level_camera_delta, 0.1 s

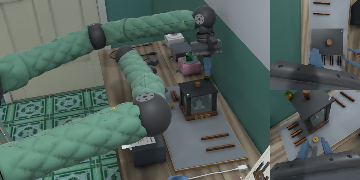R 31 872 1308, 62 77 -14, -22 0 -97, 40. L 204 795 1311, 2 95 -30, -100 3 3, 0. Camera 1732, -5 54 84, 100 9 0

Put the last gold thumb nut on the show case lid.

R500516503500507500500 L502502495483494500501
